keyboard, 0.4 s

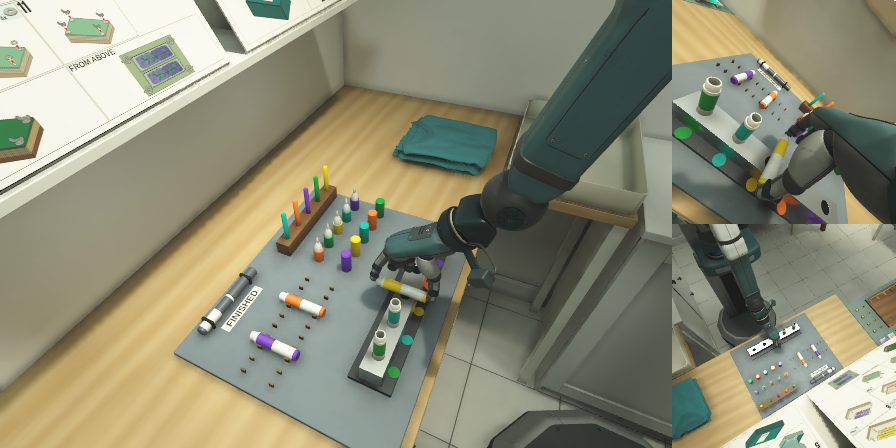R 92 514 398, -3 100 -2, -89 -1 45, 56, tips 15 0 125, 15 98 125, 7 45 62. Camera 1383, -3 68 73, 100 4 0

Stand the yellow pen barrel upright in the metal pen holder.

> f2 x15
